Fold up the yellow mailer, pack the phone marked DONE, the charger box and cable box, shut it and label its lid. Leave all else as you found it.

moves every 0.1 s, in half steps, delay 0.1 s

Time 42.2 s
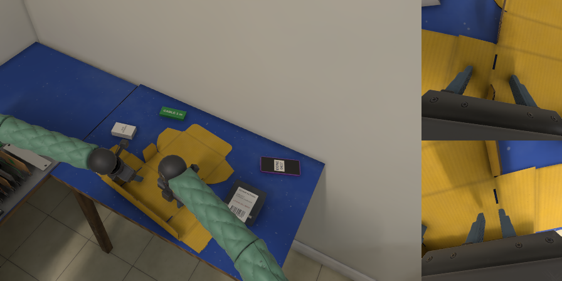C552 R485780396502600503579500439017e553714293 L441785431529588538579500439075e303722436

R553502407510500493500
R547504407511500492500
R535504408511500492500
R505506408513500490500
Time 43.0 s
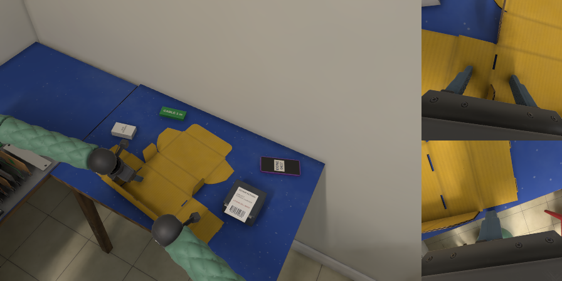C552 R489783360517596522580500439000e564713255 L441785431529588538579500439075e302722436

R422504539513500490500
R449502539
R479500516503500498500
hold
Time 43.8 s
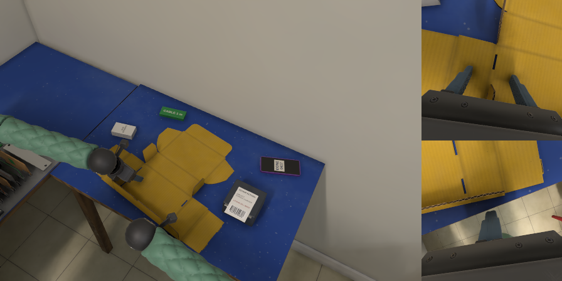C552 R477784364523593530579500439000e560720268 L441785431529588538579500439075e303722436

R529498515
R540496530501500504500
R544494545500498510500
R535492559496496518500
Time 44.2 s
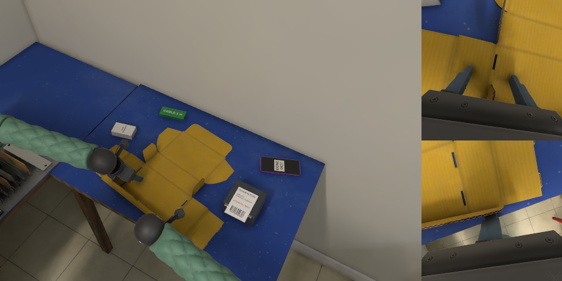C552 R483783369521593530580502439000e561718266 L441785431529588538579500439075e303722436

R518488569492494526500
R495488569489496528500
R475488567486498528500
R456492554483498523500
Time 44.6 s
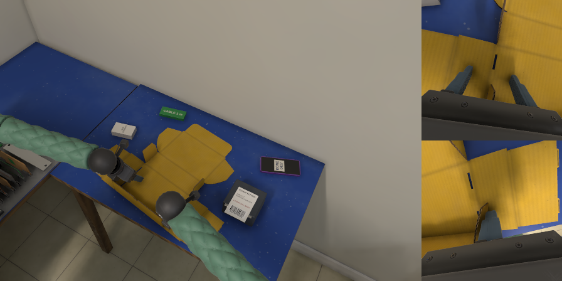C552 R485782383502597524580513441000e561716269 L441785431529588538579500439075e303722436

R445494540478500517500
R441500522476500505500e473498586
R443502508478500497500e472496582
R455506497483500491500
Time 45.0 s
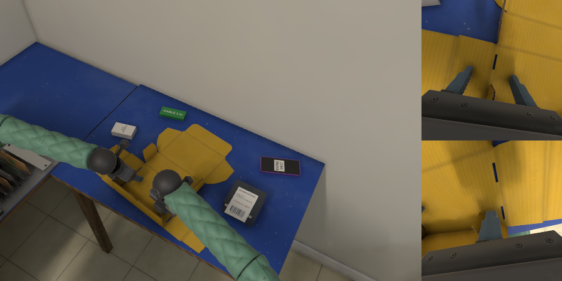C552 R474781391493599508579510440000e556717285 L441785431529588538579500439075e303722436

R466510491488500487500
R476508488
R487504492498500497500
R521492517497502502500
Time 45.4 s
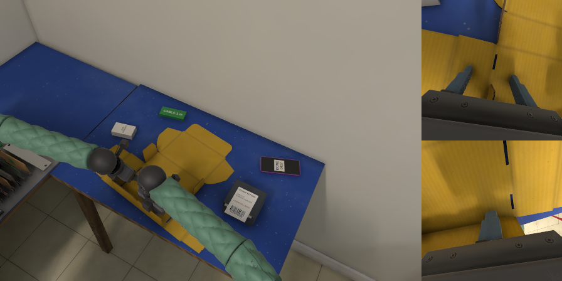C552 R467783389500600500579500439000e551717296 L441785431529588538579500439075e303722436

R551482544492500506538
R570476555490500507500
R576478550489500508500
R581482534484500512500
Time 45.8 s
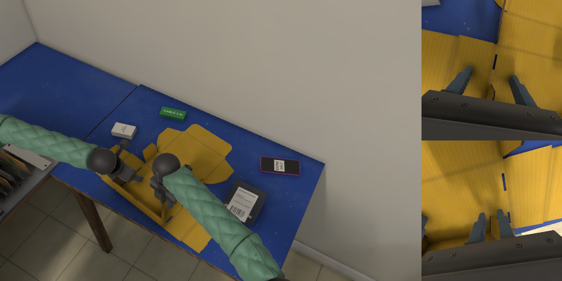C552 R478780398496600494579500439034e551715298 L441785431529588538579500439075e303722436

R585486519481500517500
R578488526477500520500
R568492544473500521500
R558494559470500523500
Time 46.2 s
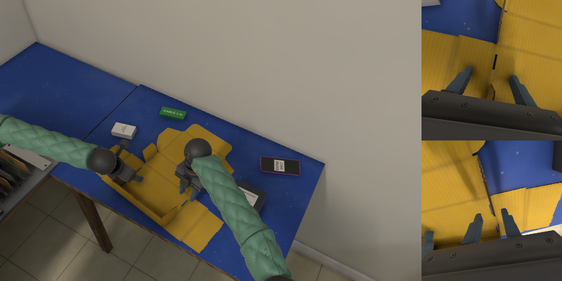C552 R495777405483596478579501439038e551713299 L441785431529588538579500439075e303722436

R549496561471500522462
R530496543482500513500
R510496520
hold
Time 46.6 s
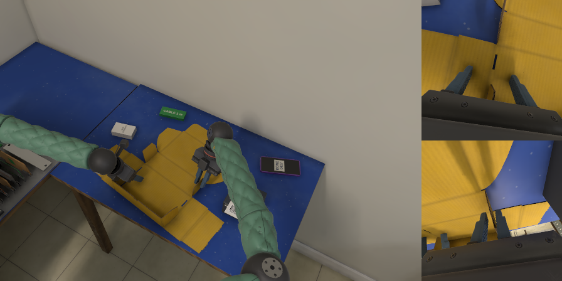C552 R504777416470588463579501439006e543714312 L441785431529588537579500439075e303722436

hold
hold
R503496500
hold
hold
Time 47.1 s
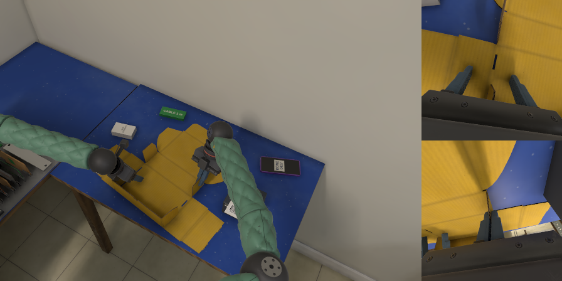C552 R503777416470588463579501439002e543714313 L441785431529588538579500439075e303722436

hold
R499492496510500490500
R496486491523500480500
R492482483535500471500
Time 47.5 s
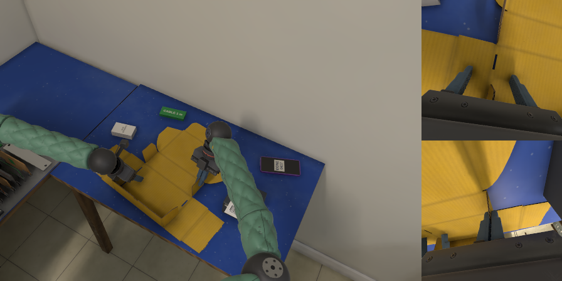C552 R503776416474591467579500439002e543714312 L441785431529588538579500439075e303722436

R489482478545500463500
R485482474553500457500
R481484469558500454500
R477488467559500452500 L500524500
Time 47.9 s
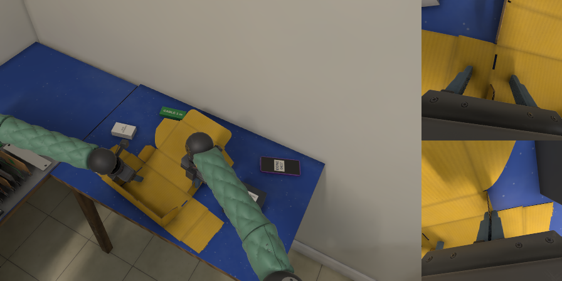C552 R500773412501600501579500439002e552708299 L441785431529588537579500438075e303722436

R477494467557498456500
R477500467556498458500
R475506467551498459500
R476512468539498468500
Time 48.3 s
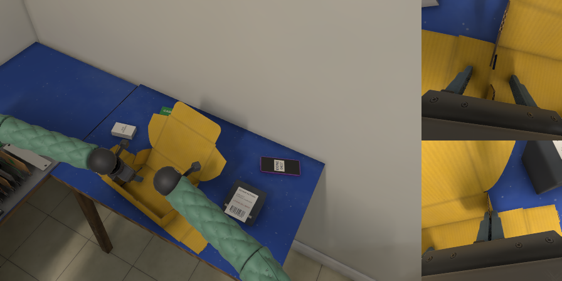C552 R496772406533584543579500439002e557708287 L441785431530588537579500438075e303722436

R477516473525498481500
R479520476510498493500
R480522477
R485522481
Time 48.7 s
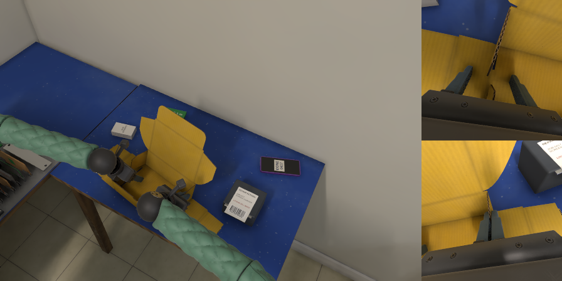C552 R493774402544569558579500439002e557713284 L441785431529588537579500438075e303722436

R489518486
hold
R494510492495500504500
hold
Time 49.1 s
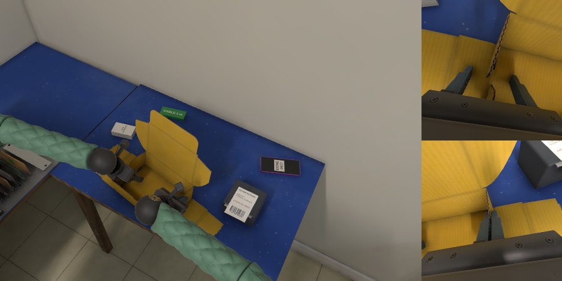C552 R492775400544569558579500439002e557714284 L441785431529588537579500438075e303722436

hold
R494512492 L498520501
R490514490 L498518501
R489518488
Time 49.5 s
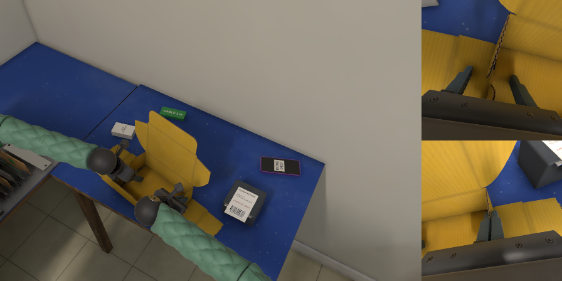C552 R491776400544569558579500439002e557715284 L441785431529588537579500438075e303722436

R492516489 L498518501500496500460
R493514490 L498518501500496500460
L500518500501498502460
L500518500502498499460
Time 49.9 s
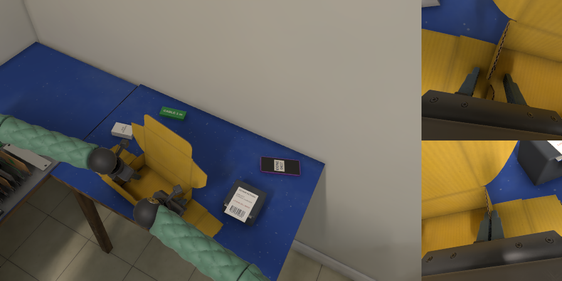C552 R491777399544569558579500439002e557716283 L441785431529588537579500439038e303722436

L499518498502498499465
L497518500
R496508495495500504522
hold
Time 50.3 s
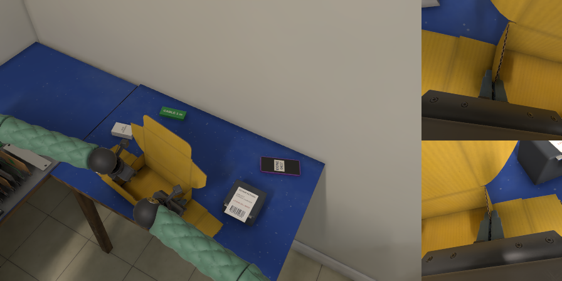C552 R490777399544569557579500439002e557716284 L441785432529588537579500439002e303722436

hold
hold
R498492497497500502500
R493470490481500515500
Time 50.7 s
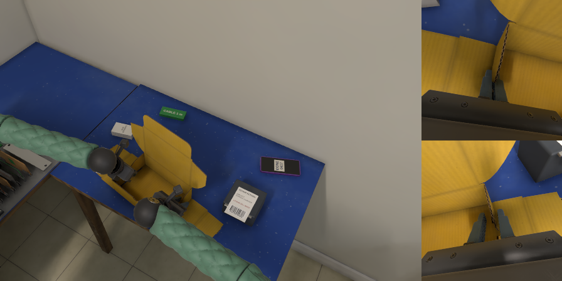C552 R490778399543571556579500439024e557716284 L441785432530588537579500439002e302722436

R489446483465502529500
R490434477457504535500
R497438470457502535476
R521460451463500531500 L499518498501498502500
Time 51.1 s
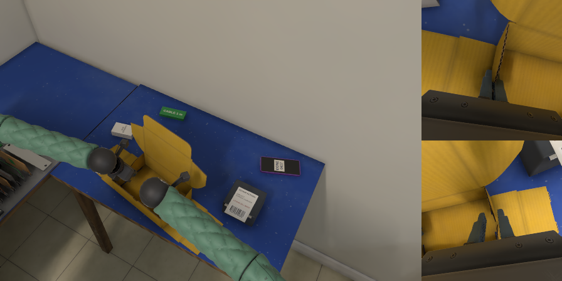C552 R488768395528589535578500438024e558708284 L441785432530588537579500439002e302722436

R548482434469500526500
R564506426473500521500
R573518424476500518500
R577532429479496516500
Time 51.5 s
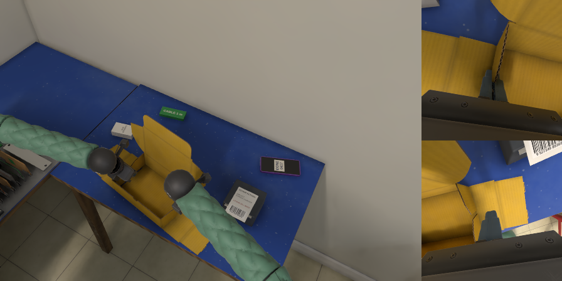C552 R499766382511598514579500438000e563703272 L441785432530588537579500439002e302722436

R576538435484492512500
R576544438486492511500
R569544442487492510500
R542528463
